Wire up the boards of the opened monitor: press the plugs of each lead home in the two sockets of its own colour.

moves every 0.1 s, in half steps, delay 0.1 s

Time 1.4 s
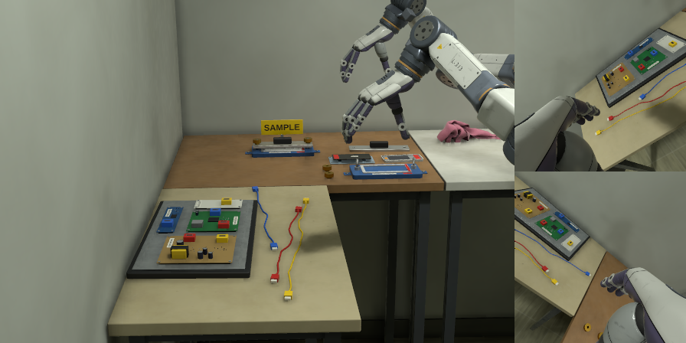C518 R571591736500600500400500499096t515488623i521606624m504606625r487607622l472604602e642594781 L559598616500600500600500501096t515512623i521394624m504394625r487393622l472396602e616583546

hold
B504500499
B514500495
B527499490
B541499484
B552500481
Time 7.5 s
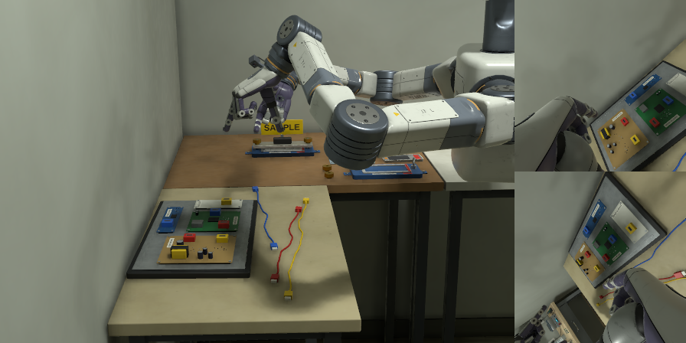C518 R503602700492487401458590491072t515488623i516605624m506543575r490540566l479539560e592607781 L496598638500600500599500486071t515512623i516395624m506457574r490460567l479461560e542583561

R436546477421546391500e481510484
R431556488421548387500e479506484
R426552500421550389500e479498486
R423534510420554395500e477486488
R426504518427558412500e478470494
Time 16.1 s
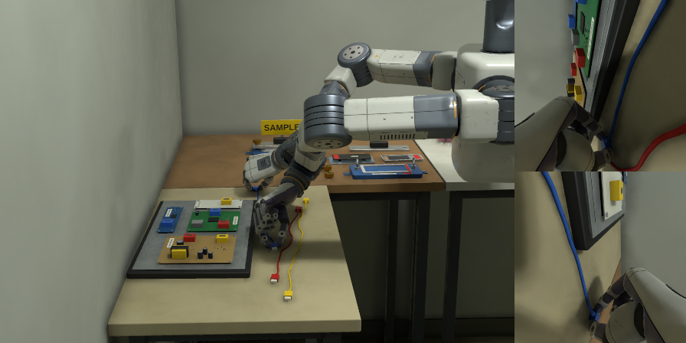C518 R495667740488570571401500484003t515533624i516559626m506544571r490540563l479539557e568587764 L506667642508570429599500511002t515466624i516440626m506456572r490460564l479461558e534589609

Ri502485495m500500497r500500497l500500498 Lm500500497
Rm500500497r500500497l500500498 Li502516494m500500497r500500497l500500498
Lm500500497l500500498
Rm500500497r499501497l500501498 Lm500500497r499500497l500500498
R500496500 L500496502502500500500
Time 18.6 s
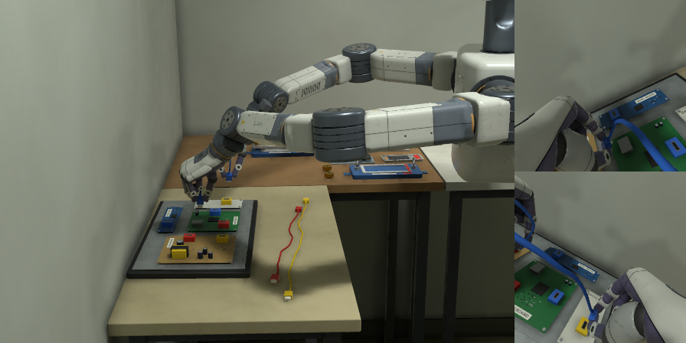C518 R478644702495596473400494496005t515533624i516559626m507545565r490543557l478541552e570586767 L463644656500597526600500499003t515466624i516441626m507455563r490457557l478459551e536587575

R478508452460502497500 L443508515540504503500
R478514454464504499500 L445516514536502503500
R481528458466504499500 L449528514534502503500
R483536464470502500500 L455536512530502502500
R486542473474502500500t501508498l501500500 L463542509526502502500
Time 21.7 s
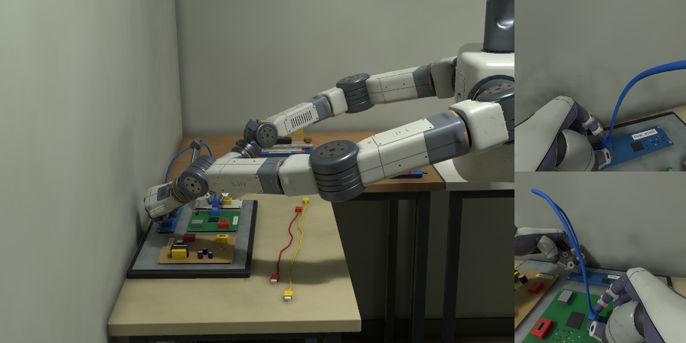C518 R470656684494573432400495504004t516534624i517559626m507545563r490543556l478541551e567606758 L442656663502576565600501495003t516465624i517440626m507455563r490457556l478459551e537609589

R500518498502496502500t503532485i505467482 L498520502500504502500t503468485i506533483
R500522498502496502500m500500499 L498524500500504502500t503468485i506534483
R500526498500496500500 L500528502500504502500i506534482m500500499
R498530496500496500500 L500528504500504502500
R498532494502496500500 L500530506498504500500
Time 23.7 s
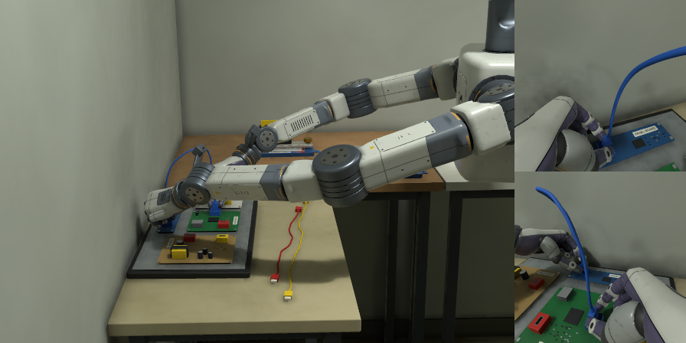C518 R470658684492573432401490500002t519535623i517559626m507545563r490543556l478541551e567610757 L442658663501575566600506492002t518464624i517440626m507455563r490457556l478459551e538612591

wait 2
R498524496 L500528506
R498520496 L500522506e498496502
R498512496 L500512506
R500504496 L500504506
R500500496 L500500506
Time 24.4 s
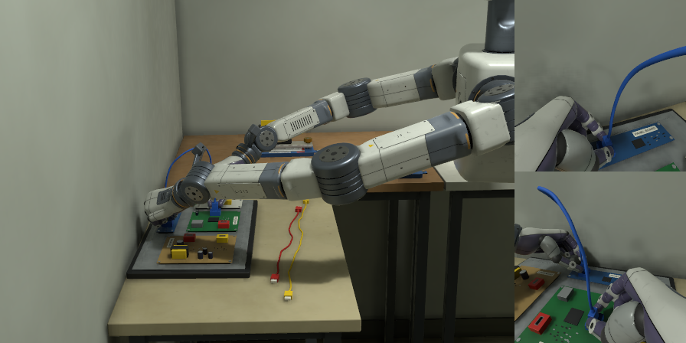C518 R470658684493573433400491500002t518535624i517559626m507545563r490543556l478541551e567609757 L442658663502576565600505492002t517465624i516440626m507455563r490457556l478459551e537611591

R500498496 L500496504
R500498496 L502496504
R500498496t503531485i506466482
hold
hold
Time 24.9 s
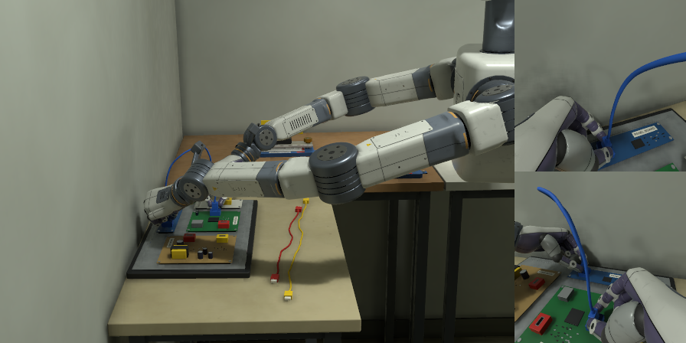C518 R470658684494574433400492500002t517535624i516559626m507545563r490543556l478541551e567608758 L442658663503576565600504492002t516465624i516441626m507455563r490457556l478459551e537610590

R500504498t503526489i506471486l500501499 L500502504t503472488i505529487l500499500
R500510498t502519493i504479491 L500508504t502480493i503521492
R500512498t500507498i501493498l501500500 Lt501493498i501507498l501500500
R500510496t500499500i499501500l500499501 L500510504t500501500i501499500l500501500
Rt497497500i494503500 Lt500503500i500497500
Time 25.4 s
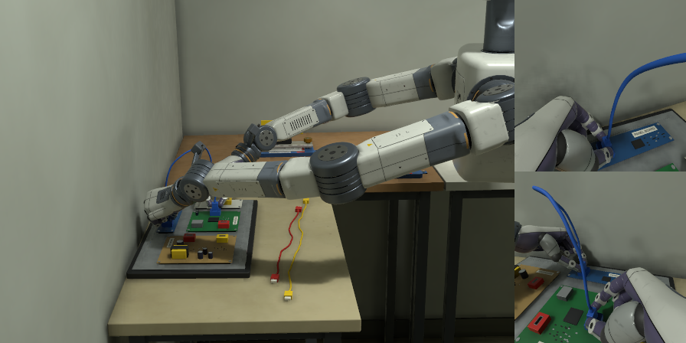C518 R470658684494574433400492500003t519534624i521559626m507545562r490543556l478542551e567609757 L442658663502576565600504492002t516465624i515440626m507455563r490457556l478458551e537610590

Rt498495500i498504500 Lt500504500i500495500
Rt498491500i499508499m500499505r500498503l501498502 L500504502t499509500i499492499m500501505r500502503l501501504
Rt498494500i499507499m500499504r500499503l501498503 Lt499507500i499494499m500501504r500501503l501501503
Ri499504499m500499508r500498506l501499505 Li499497500m500501508r500502506l501501506
Rm500500506r500499503l500500504 Lt500501500m499501507r500501503
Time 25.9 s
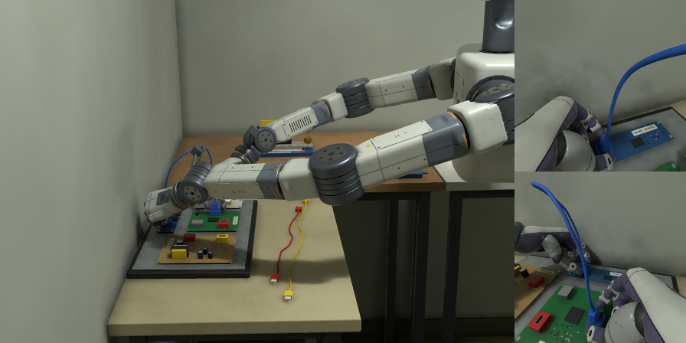C518 R470659683494574433400492500015t517526624i516568626m507544566r490542558l478540553e567609757 L442659663503576565600504491014t515474624i515432625m507456566r490458558l478460554e537611591

Rm500500506 Li500501500m500502504l500500503
R500500502m500500502r500500502l500500502 Lm500500503r500500502l500500502
R502494506m499500502r499500503 L500494494
R501484514m499500502r500500502l500500502 L501484486
R504472524502500500500r500500502 L502470472m499499502r500500502l500500501
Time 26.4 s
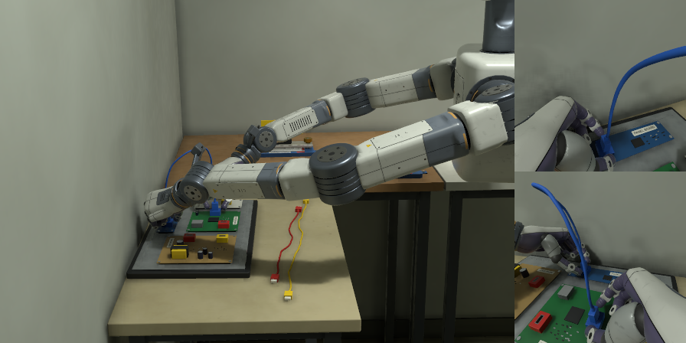C518 R470659684494574433400492500016t516525624i515568625m507543572r490541563l478539558e567609757 L442658663503576565600504491015t515475624i515432625m507457573r490459563l478460558e537611590

R507464533504500498500r500500502l501500501 L507462462496500502500
R518464530512500499500i500499500e509450531 L520464457488500501500
R528470524522502498500t499499500i500501500r500499501e506436529 L532470454478502502500t500498500i500501500r500501502l501501501
R539480513530502496500t499504499i500496499m500500499r500499500e504434522 L546480452470502502500t500499500r500501501
R546488506537504495500t500499500i500501500m500501500r500499500 L556488452466502503500e512440433
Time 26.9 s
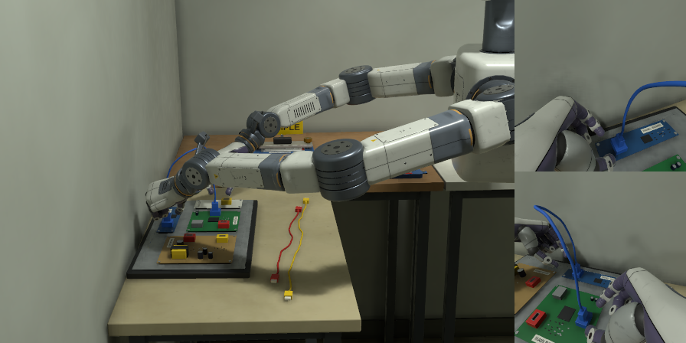C518 R474651691495579439400493500016t516525624i515569625m506543574r490541566l479539559e569599764 L446651653502581558599505491015t515474624i515432625m506456574r490459565l478461559e538604577

R548492504538504497500t500504499i500495499m500500499 L560492453464500503500e515442439
R548492502538504497500t501508498i501491498m500500497r500500497l500500497 L560492455462500503500e514454453
R548492502541504495500t501512497i502487497 L560494455460502503500e515462459
R546492502541504495500t499497501i499503501m500500502r500500501l500500501 L560494457460502503500
R546494502541504495500t499497502i499503502m500500503r500500502 L562494455462502503500
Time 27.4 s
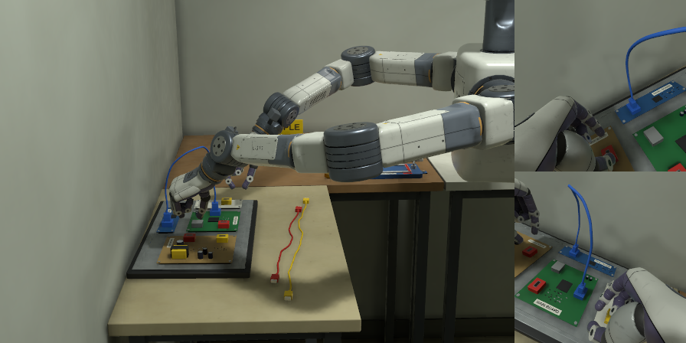C518 R486649693496595469400496502004t516533622i516560623m506543571r490540563l479540557e570587766 L460649640498596529599505489014t515473624i515432625m506456574r490460566l479461560e541591562

R546494500540504497500t499492503i498508503l500500502 L560494457462502503500
R548494500540504497500i499503501r500500501l500500501 L560496455460502503500
R548496500541504495500 L560496457460502503500t500499500i500501500
R548496502541504495500 L562496457462500503500t499500500e509470487
R548498500541502495500 L562498455462500503500
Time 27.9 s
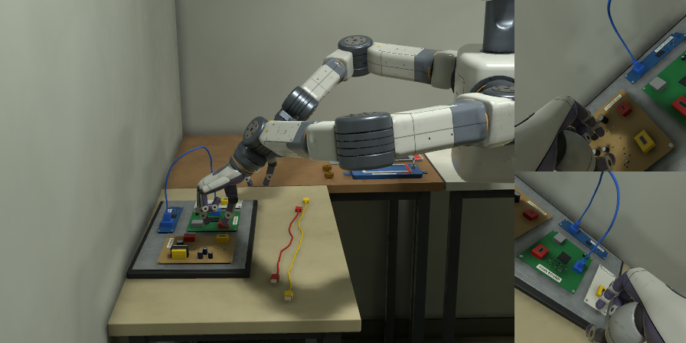C518 R498647695498600504400498505013t515527625i515567626m506543574r490540566l479539560e566580761 L476647627495600495599505486014t515473624i515433625m506456574r490460566l479461560e545584555

R546500500541504495500e475472458 L560500455460502501500
R546506502541504495500e472476448 L558506457460502501500
R544514502541504495500e471482441 L555514460462502503500
R542524501539504495500 L553524460462500503500
R540532499539504495500 L553532462460500503500
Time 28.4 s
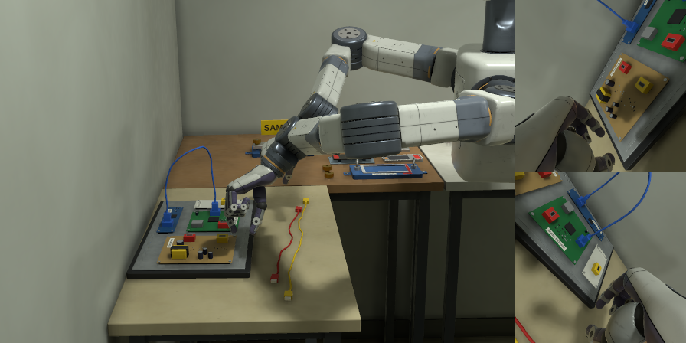C518 R510648696502592539400499508013t515527625i515567626m506543574r490540566l479539560e560573750 L491648614491592462599503484013t515473624i515433625m506456574r490460566l479461560e547579553

R540536499539504495500 L551538462460500503500
R538538501539504495500 L549538466464502503500
R534534501534504497500 L543534467468502501500
R524524500524504498500 L530524476476500502500
R516516501514502499500 L519516486484500501500
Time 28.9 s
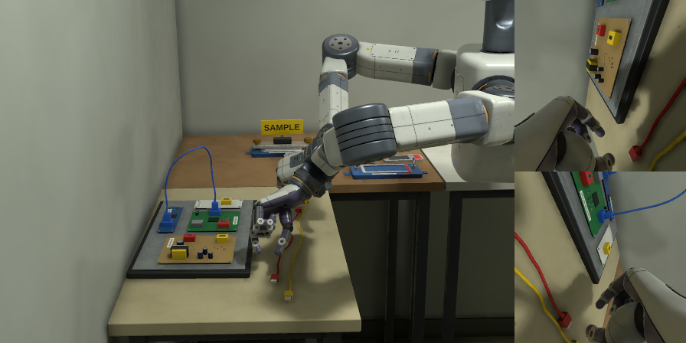C518 R521656697507574566401500511013t515527625i515567626m506543574r490540566l479539560e553578734 L503656603488574434598501482013t515473624i515433625m506456574r490460566l479461560e544583556

R508508503508500499500 L510508495
L504502498e498494506
hold
hold
R500512498t500501500i500499500 L500512502
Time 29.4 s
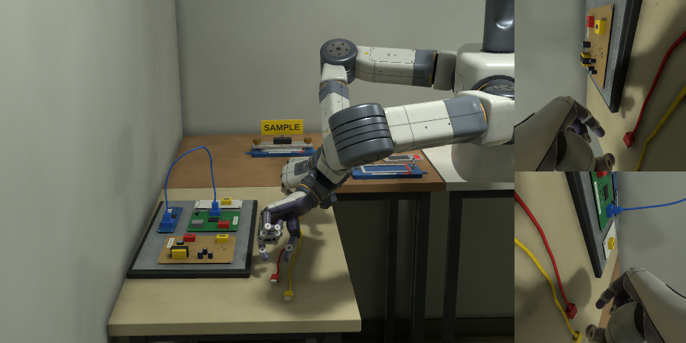C518 R523658698508569572401500512013t515527625i515567626m506543574r490540566l479539560e552579730 L506658601487570429598500482013t515473624i515433625m506456574r490460566l479461560e543583558

R500524498500502500500 L502522502
R500534496e495518484 L502530502
R498536498500502500500t500501500 L502532502500502500500
R500530498 L502530502
R498520500 L500522502
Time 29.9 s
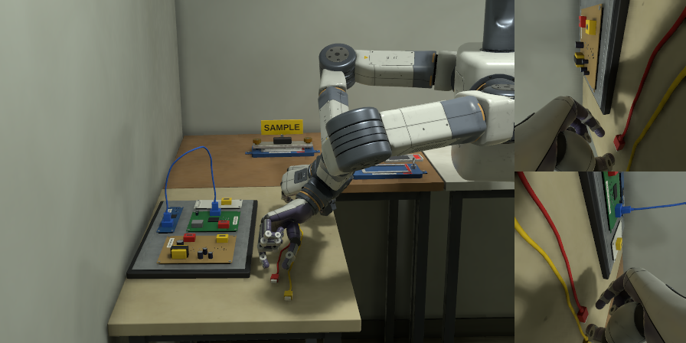C518 R523663697509569572401500513012t515528625i515566626m506543574r490540566l479539560e551583728 L506662601487570429598500482013t515473624i515433625m506456574r490460566l479461560e543586559

R492508501 L498514502
R486504503 L500510500
R484502503 L502508500
R486502501 L500506500
R490506501 L500506500
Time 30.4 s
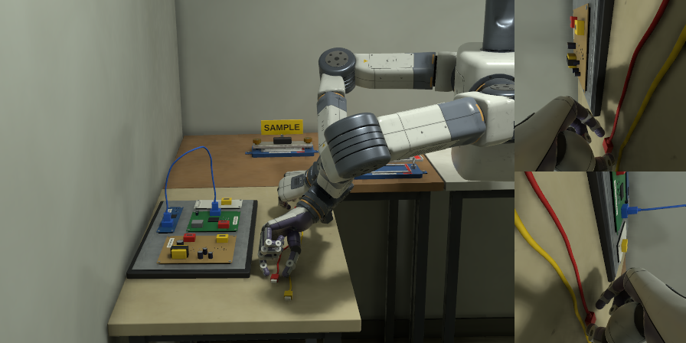C518 R520666698509569572401500513012t515528625i515566626m506543574r490540566l479539560e551585728 L507667602487570429598500481013t515473624i515433625m506456574r490460566l479461560e542588560

R494508500
R498508500
hold
hold
Rt501506500i501494500 Lt500495500i500505500
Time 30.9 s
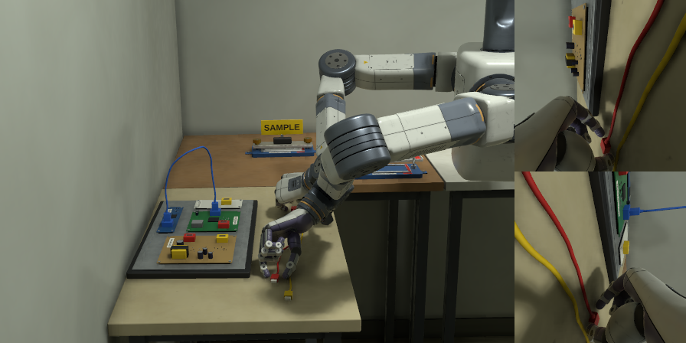C518 R519668698509569572401500513012t514528625i515566626m506543574r490540566l479539560e551586727 L507668602487570429598500481013t515473624i515433625m506456574r490460566l479461560e542589560

hold
Ri501493500 Lt500495500i500505500
Rt500506499i501492499 Lt500495500i500505500
Ri501491499 Lt500496500i500505500
Ri501493498 Lt500495500i500506500
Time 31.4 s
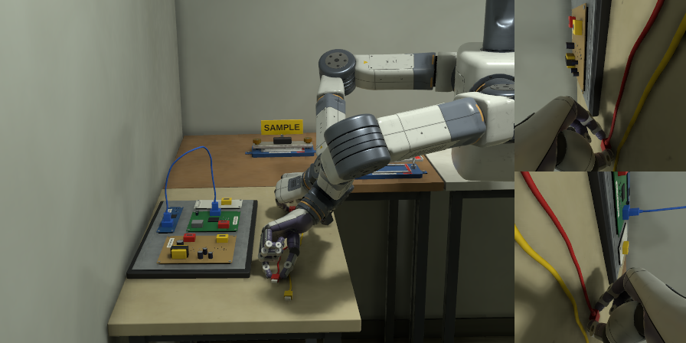C518 R519667698509569572401500513004t515534625i515562627m506543574r490540566l479539560e551586727 L507668602487570429598500481005t515467625i515438626m506456574r490460566l479461560e542589560

Rt501510497i502488496m500500498r500501498l500500498 Lt501496498i501505498m500500499l500500499
Rt502515495i503484494m500500497r500500497l501500497 Lt501492497i501509497m500500497r500500498l500500498
Ri503484494 Lr500500497l501500497
R502502500t502515495i503483494m500500497r500500497l501501497 Lt501493498i501505498m500500497
Rm500500497r500500497 Lt501494498m500500497r500500497l501500497
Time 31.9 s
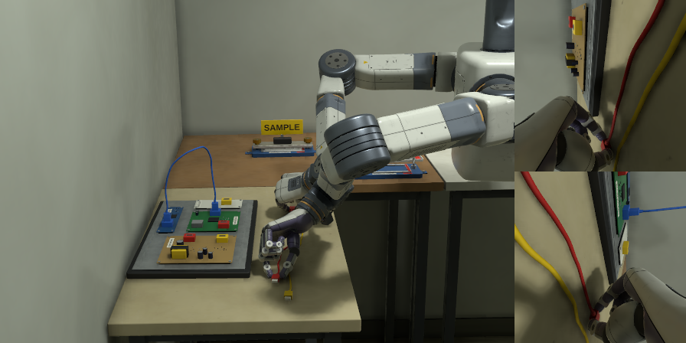C518 R519667698509569572401500513002t515535624i516560626m506543571r490540563l479539557e551586727 L507667602487570429598500481004t515467624i516440626m506456572r490460564l479461558e542589560

Rm500500497l500500498 Lm500500497r500500497
Rm500500497r500500497l500500498 Li501506498m500500497l500500498
Lm500500497r500499498l500499498
R500496500498500500500m500500497r500501497l500501498 L500494500502500500500
R500486498494500500500 L498486502504500500500m500500497r499499498
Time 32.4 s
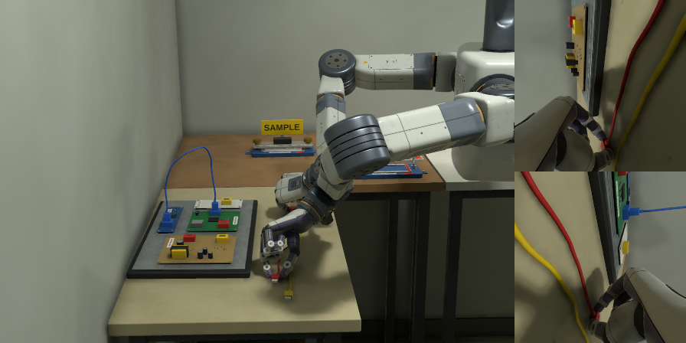C518 R519667698509569572401500513003t515535624i516560626m506544567r490540559l479540554e551586727 L507667602487570429598500481004t515467624i516440625m506455568r491460560l479461554e542589560

R496472496490500501500t501513496i502485495m500500497r500501498l500501498 L496472506510500499500
R493460491484500501500t501508498i501490497m500500497 L491460509516498499500r499499499l500499499
R487452487476498502500t501507498i501491497m500501498r499501499 L481450512524498498500
R479446484470498504500m500501500r499502500e514462543 L472448518530498496500e521468468
R471448482466498503500l500500501e516466544 L466446521534498497500
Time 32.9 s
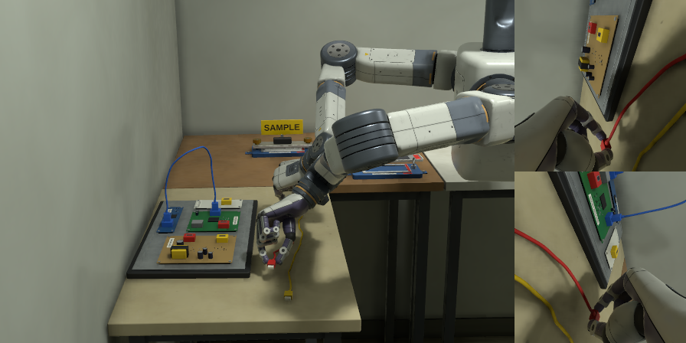C518 R517659695508579561401500512004t515534625i515560626m506544563r490541557l478541552e552581733 L504659604488579440598501482004t515467624i516440625m506455565r490459559l479459553e545585555

R466448479464498503500i501492498r500501501e518474546 L462448523538498497500
R466450477462496503500e520480548 L460450523538498497500
R468454477462496503500 L460456523538498497500
R466462477462498503500 L458462525538498497500
R464472477462498503500 L456470524538498497500
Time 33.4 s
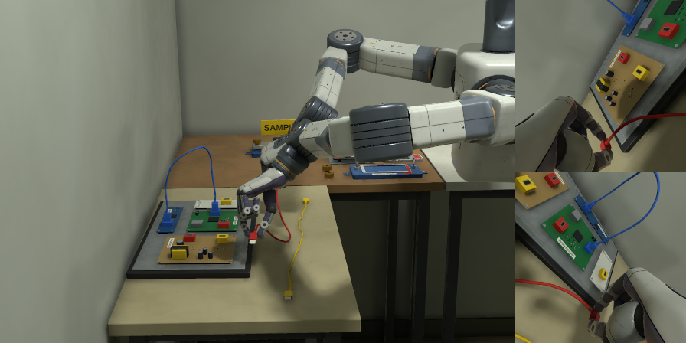C518 R509647688504595532400501509004t515534625i515560626m506545564r490543558l478541553e557574745 L494647611492595469599503485004t515467624i516440625m506455565r490459559l479459553e550579548

R462482473461496505500 L454482526538498497500
R460492473461496505500t501509497i502490497m500500501 L454492528538498497500
R460498473462498503500 L453498530538498497500
R460500471462498503500t501510497i502489497r500500499e508526519 L453502530538498497500
R460502471461498505500t501509498i501491497m500500499l501500499e507526515 L453502530538498497500e498514502
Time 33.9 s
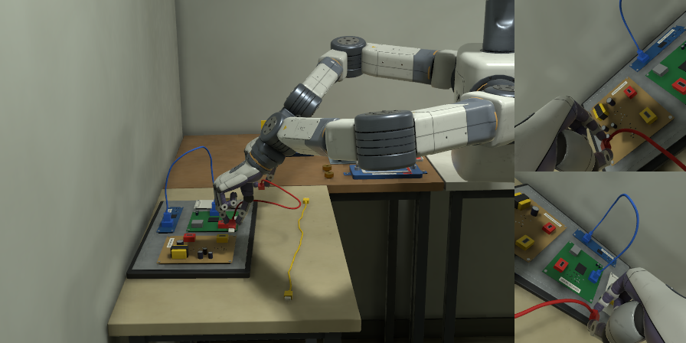C518 R499644681501600502400500507004t515534624i516560626m506545565r490543558l478541553e560579752 L484644619495600499599504488004t515467624i516440625m506455565r490459559l479459553e552582545

R460502471461498505500t501510497i501489496 L453502530538498497500t501493498i501507498r500499499e496516504
R460502471461496505500t501512497i501488496r500500499 L453500530540498499500t501491498i501508498m500500498r500499498l500499499e493518509
R460502473461496505500t502514496i502487496m500500499r500501499 L453502530538498497500t501490497i501510497l500499498
R460502471462498503500t502515495i503486495 L453502530538498497500t501488497i501511497r500499498
R460506471462498503500t502516495i503484495l500501499 L453506530538498497500t501490497i502510497m500500499
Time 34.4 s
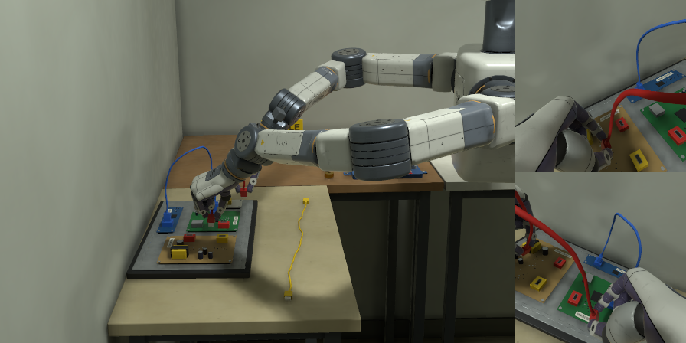C518 R488644671497594466400498504003t515534625i516560626m506545564r490543557l479541552e561587755 L471644630499594535600505491003t515466624i516440625m506455564r490458557l478458552e550586547

R462516471464498503500t502514495i502486495 L456516528536496499500t501492498i501508497
R466526475467498505500t502515495i502484494 L460526527534496499500t501491497i502510496
R472536478470498504500 L466536523530498498500t501492498i501509497
R477542484474498504500 L470540518526498498500t501493498i501507498
R483534489482500503500 L479534512518498499500t501494499i501505499r500500501
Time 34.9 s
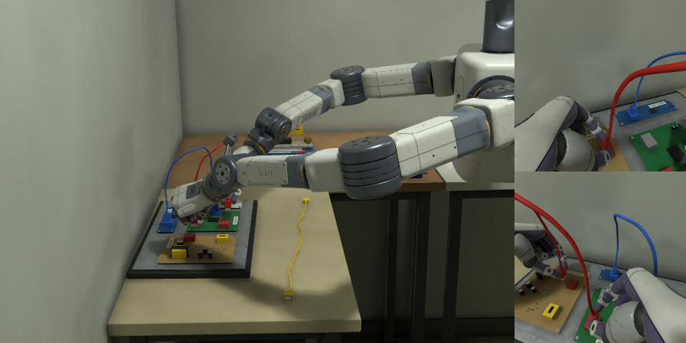C518 R479649664496580440400497503003t515534624i516560626m506545563r490543556l478542551e562599753 L460649638500579561600504495004t515467624i516440625m506455563r490457556l478458551e547596553

R489522491490500501500t502511497i501488497r500500499e499516490 L487524507512498501500m500500501l501501501
R494510496494500502500t500507498i500491497e497502494
Rm500500501r500499501l500499501 L500502500502500500500m500500502
hold
hold
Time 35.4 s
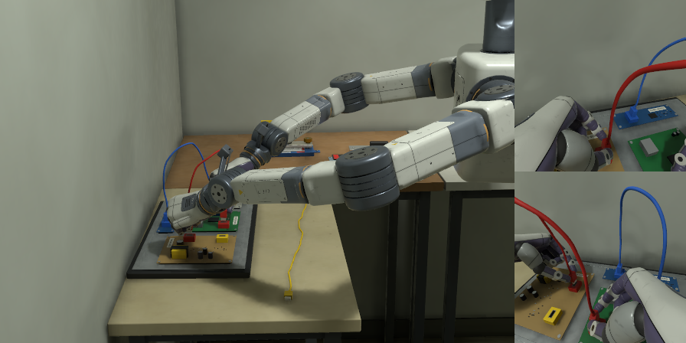C518 R477653662495575434400495503004t515533625i515560626m506545564r490543556l478542551e562604751 L458653639499574567600505496004t515466624i516439626m506455565r490457557l479459552e546602556

hold
hold
L500500500
hold
R500500500502500498500 L500500500498500500500
R500502500502498496500 L500502500496500498500
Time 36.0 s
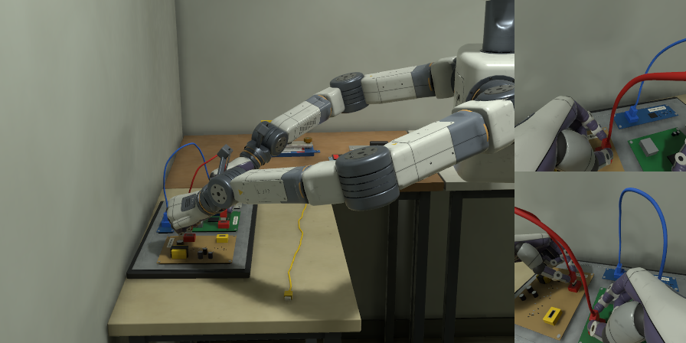C518 R477653662495575434400496503004t515533625i516560626m506545564r490542557l478541552e562604751 L458653639500574567600504496004t515466624i516439626m506455565r490457557l479459552e546602556

R498502498502498494500 L500502502494500498500
R498506498503498492500 L498504500494500498500
R498508498503498492500 L498506500494498498500
R498510500502500496500 L498510500
R500510500 L500510502
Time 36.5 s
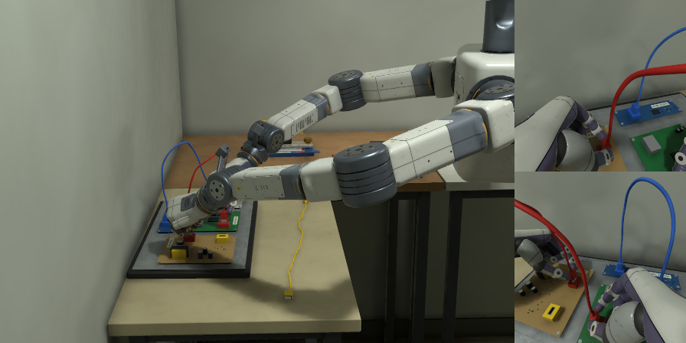C518 R476654662500576436400501501004t515533625i516560626m506545564r490542557l478541552e560602749 L458654639501577564600502497004t515466624i516439626m506455565r490457557l479459552e545600557

R500510500 L500510500
R500510500t501510497i502490497m500500501l501500501 L500508500t501494498i500507498r500500501
Rt501512497i502488497m500501500l501500500 Lt501493497i501509497m500500499r499500500
Rt501513496i502487496m500500499r500501499 Lt501491497i501510497r500500499l500499500
Rt501514496i502485495 Lt501490497i502511496m500500498l500499499
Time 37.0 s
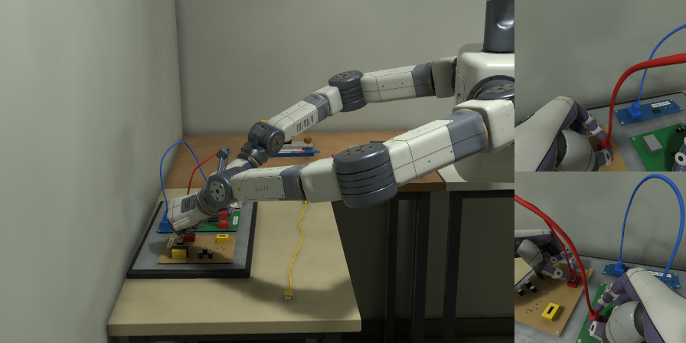C518 R476655662499577436400500502004t515534625i516560626m507545564r490542557l478541552e560602749 L458655639500577564600502497003t516466624i516440625m506455565r490457558l479459552e545601557

Rt501515495i502484494m500500499 Lt501488497i502512496
Rt501516495i503483494l500501499 Lt501487496i502513495
Lr500499499
Rt502520493i504480492 L500506500t501483494i502516494
R500512500500498500500t503530487i505471486l500499501 L500510500500502500500t503473489i504525489m500500501
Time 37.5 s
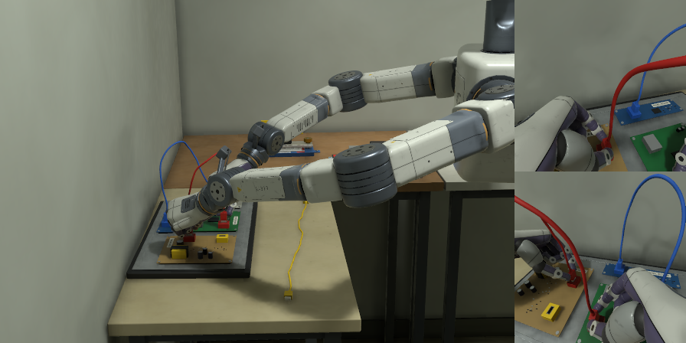C518 R476655662499577436400500502004t515534625i516559626m507545563r490543556l478542551e560602749 L458655639500577564600502497003t516466624i516441625m506455563r490457556l478458551e545601557

R500518502498496502500t504534484i506467482l500499500 L500516500500504500500t504469485i506530485
R500522502498496502500i504466482 L500520500500504500500m500499500e500506504
R500526502498496502500 L500524500500504500500e500508504
R500528500t503534484l500501500 L500524502500504502500t503470486e500512504
R500532498500498500500 L500528504e500512504
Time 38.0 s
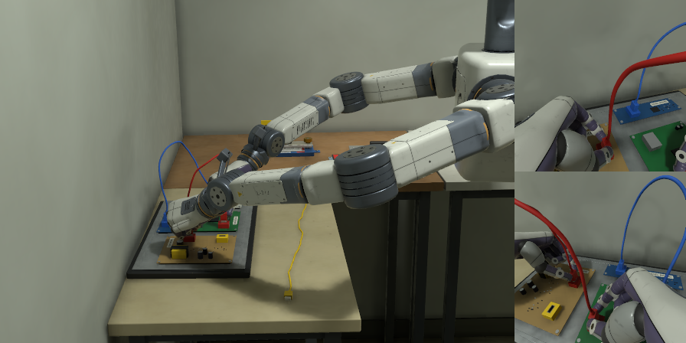C518 R477656662499575434400498499003t517534624i517559626m507545563r490543556l478541551e560604749 L458656639501576564600504494002t517465623i516440625m506455563r490457556l478458551e545602558

R500530494 L500526504
R500532496502498496500 L500524504498502498500
R498526498 L500526500
R500528502 L498526498
R500528502 L500526496
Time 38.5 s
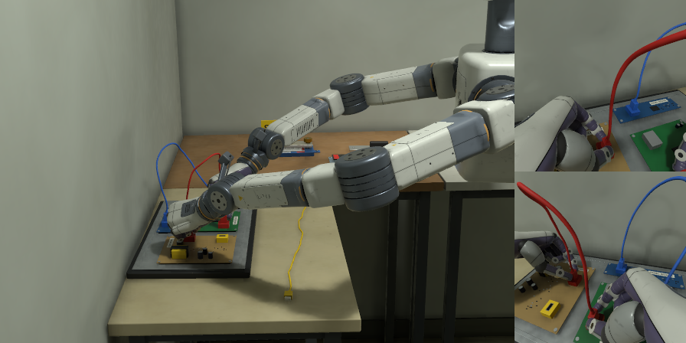C518 R476657662499575434400497498003t518535624i517559626m507545563r490543556l478542551e561605749 L458657639500576565600506493002t517464623i516440625m506455563r490457556l478458551e545603558

L500528500t500471487i506531485
R502528496 L502528502
R503528492 L502528506
L502528506
R503530492 Lt502470486
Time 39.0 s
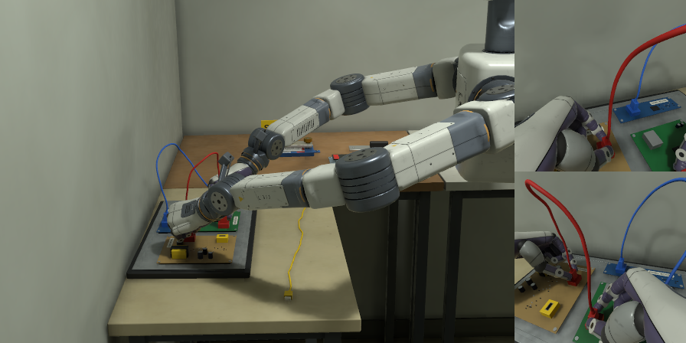C518 R476657662499575434400497498002t518535624i517559626m507545563r490543556l478542551e561605749 L458657639500576565600506493002t517464623i516440625m506455563r490457556l478458551e545603558

R502530496 L502530502
R502530498 L502530500
hold
R500530496 L500530504
hold
